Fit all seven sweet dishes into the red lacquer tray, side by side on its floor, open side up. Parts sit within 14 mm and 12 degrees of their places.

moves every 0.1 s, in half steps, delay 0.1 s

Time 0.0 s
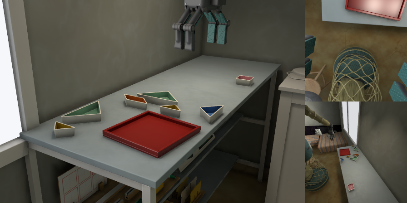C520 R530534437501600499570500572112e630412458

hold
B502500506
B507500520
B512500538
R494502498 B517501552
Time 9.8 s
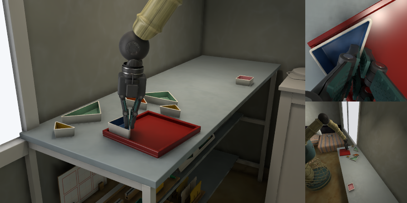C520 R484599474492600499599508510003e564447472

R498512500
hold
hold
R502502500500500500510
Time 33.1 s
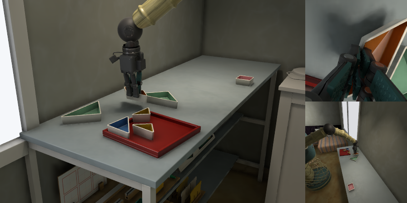C520 R484592531503600506551493586003e577464512

R510474409500506500500e499452456
R512492393e490458449
R512498391500506498500e486464447
R514498393500506500500e486466447
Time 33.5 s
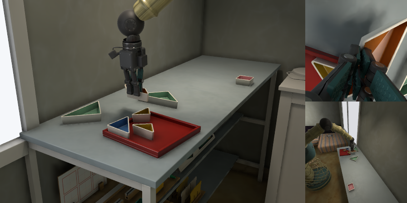C520 R486586512504600506554493584003e578454503

R514502391500506500500e484470445
R512498389498506500500
R512500389498506500500
R512500391
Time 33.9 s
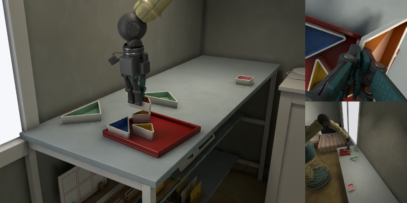C520 R488586491504600506558493581003e574446491

R512498393500504500500
R514498391500506498500e484480437
R511500395500506500500
R510508411498504500500
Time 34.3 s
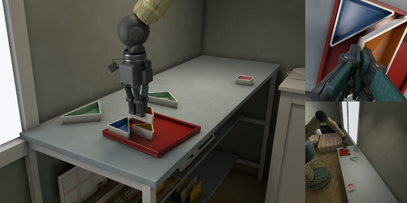C520 R491586465504600506561492579003e571441476

R509514428498504500500
R505520458
R501520482
R500512496
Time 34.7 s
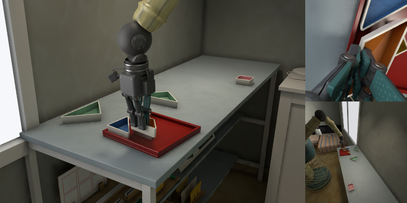C520 R493590452504600506563493577003e567440466

R500504500
hold
hold
R500502500
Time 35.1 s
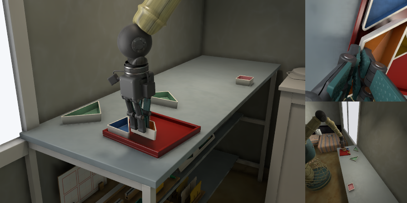C520 R493591452504600506563493577003e566441466

R500506500
R500512498500498500500
R500518498
R500522500
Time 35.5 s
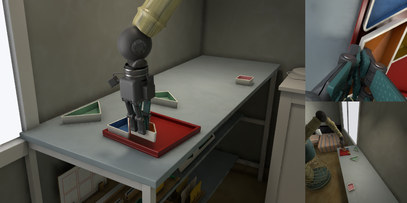C520 R493593451504600505562493578003e565442465

R500524502
R500524500
R500522500
R500516498
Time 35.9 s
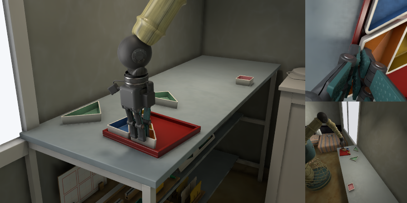C520 R493598452504600505562493578003e563445465

R500512498e496508506
R500506500
hold
hold
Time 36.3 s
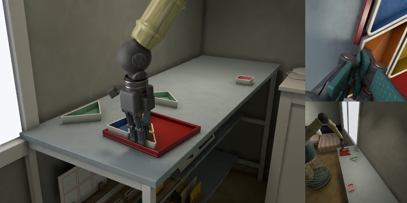C520 R493600452505600505562493578003e561447466

R500500500
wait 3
R500500500500500500510
R500500500500500500508
hold
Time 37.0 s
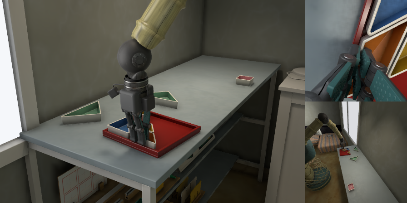C520 R493600452505600505562493578009e561447466

hold
R500492498
R502474500
R507456509500500502506
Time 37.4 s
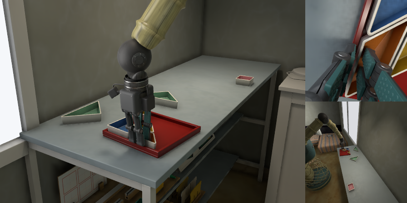C520 R493600452505600505562493578014e562446466

R520442527
R537444549500500500500
R553468572500498498500e552468552
R560492584e548480560
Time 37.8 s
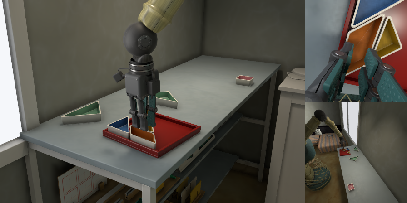C520 R496590455504600505562494578020e570438469

R564500591e548484560
R564500589500498500500e548484556
R568500591e550486556
R566500591502498498500e550490554
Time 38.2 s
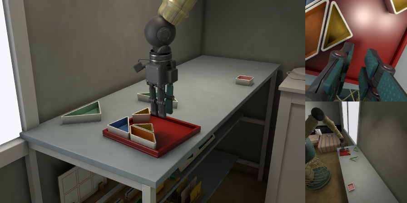C520 R510588476504600505561494579020e581434482

R564500591502498498500e552492554
R564500589e554492554
R566498589500498500500e556494552
R566498589e559496550
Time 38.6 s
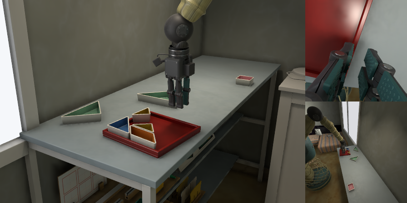C520 R524588495504600505560493580020e593432495

R566500589502498498500e561500550
R566500589502498498500
R564500591502498498500
R564498589
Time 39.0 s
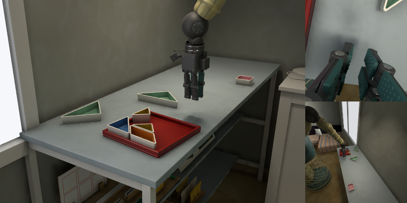C520 R539588515504600505559493581020e607432506

R564500589502498500500e567508549
R564498589
R564500589500498498500
R564500589500498498500
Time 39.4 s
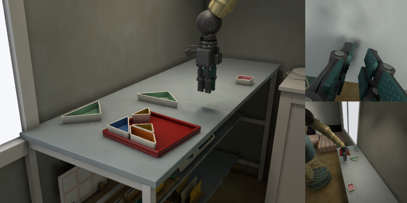C520 R553588534503600506558493581020e622433517

R564498587502498498500e569516539
R566498589502498498500
R566498589
R564500589502498500500e570520533
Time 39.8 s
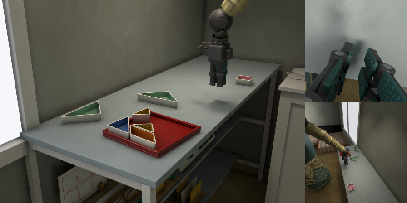C520 R567588553504600506556493582020e638437526

R564500589e570524533
R566498589502498498500e566526529
R564498589500496498500
R564498589
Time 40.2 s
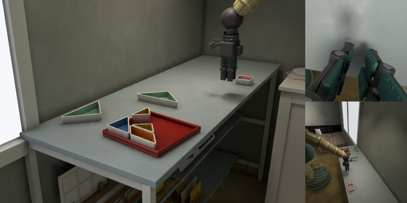C520 R581588572504600506555493583020e653442533

R564500587
R564498587502498500500e555530520
R564498587e555534520
R559504580502498498500e545534519
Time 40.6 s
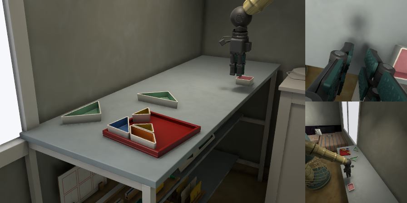C520 R595588592504600506553493584020e667449538

R549516568e529534520
R533524546
R516526523
R504520504
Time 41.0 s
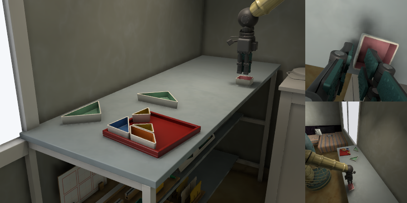C520 R606591607504600506553493585020e675457542

R498508496
hold
R498496496
hold
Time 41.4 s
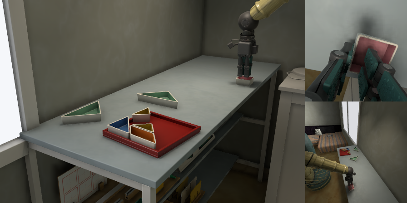C520 R607594608504600506553492585020e673458543

hold
R498512502
R496528506
R498538506500498500500
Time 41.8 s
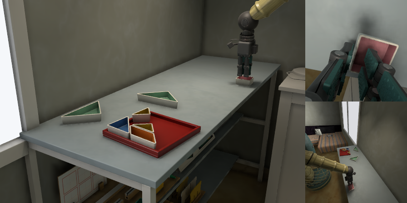C520 R606594607504600507553492585020e673458543

R498536502e495522514
R498524498
R498516496
hold
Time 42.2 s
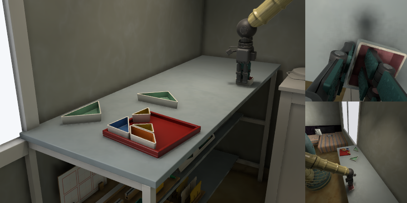C520 R606602608504600506552492585020e671463546

hold
hold
R500498498500500500480
hold
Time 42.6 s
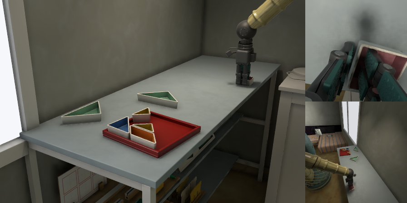C520 R606603608504600507552492585020e670463546

hold
hold
hold
hold
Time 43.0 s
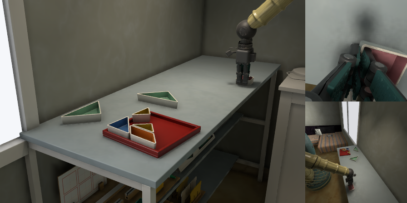C520 R606603608504600507552492585003e670464547

hold
R500480498
R498458498
R495432492500498500500
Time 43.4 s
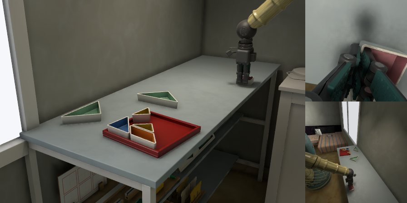C520 R606602608504600507552492585003e671463546

R487420479500492500500e522462475
R463434455500480500500e514468479
R443462432498466498500e495480488
R430486419498460498500e480488495
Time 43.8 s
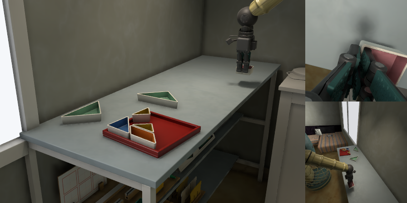C520 R602588604503600507546493589003e674455541

R426494415496458500500e478496498
R430498415496456500500e478500502
R432500417498456500500e476502502
R431502421498458502500
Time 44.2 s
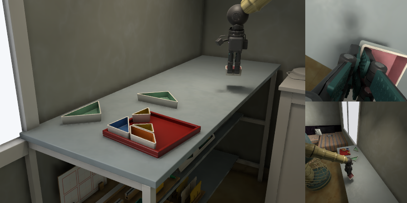C520 R587586586503600506516494599003e669452540

R430504419496458502500
R428498417496456502500e462500501
R428498415498456500500e460502501
R428498415498458502500e456502501
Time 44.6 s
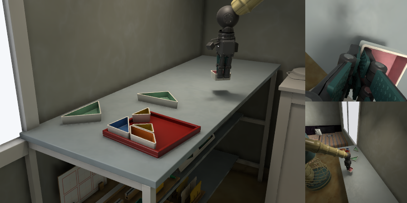C520 R572586569501600505484496599003e660451539

R430500417498458502500e452502499
R430500417498456502500e450502496
R430498417500456502500e446504496
R428496417500458502500e444502494
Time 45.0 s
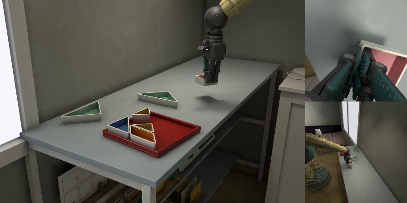C520 R558586553499600504457496590003e649451539

R430498417498458502500e440504494
R430500415498456502500e438506492
R428500417500458502500e439506490
R428500415500458504500
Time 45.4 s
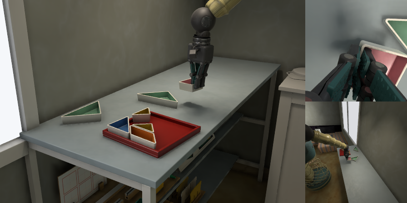C520 R541586533498600503427496569003e636451537

R428498417500456504500
R430498417500456502500
R430498417500458502500e433514481
R428500417500458502500e435518483
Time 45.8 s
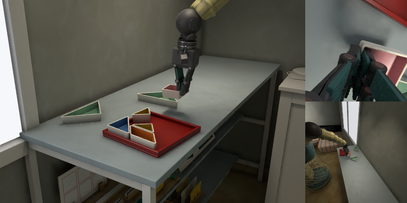C520 R526586515495600502409495542003e620452533

R428500419500458504500e433516479
R430498419502458504500e434514475
R432500419502458504500
R443506432500464502500
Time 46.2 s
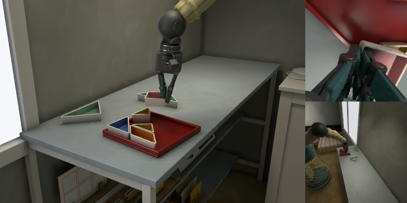C520 R511586497494600501401494511003e605456528

R454514447500472502500
R472520470500484502500
R489520485500494502500
R498512496500498502500
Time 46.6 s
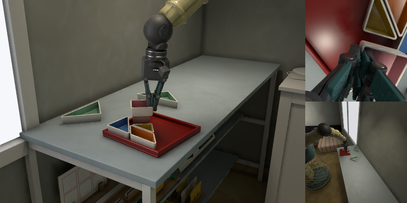C520 R501589486493600500401493490003e594460523

hold
hold
hold
R500502500500500498500
R500506498498500494500
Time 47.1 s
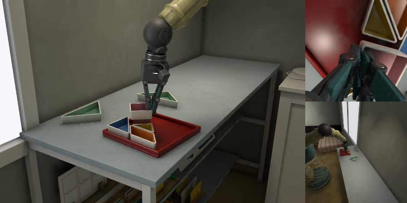C520 R500591485492600499401492489003e593460523

R500510498499500492500
R500512500
R500512498e496512506
R500510498
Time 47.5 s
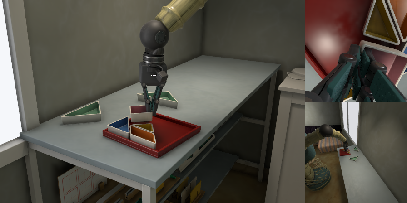C520 R500593485496600499401496489003e591462523

R500510500
R500512500
R500512500
R500510500
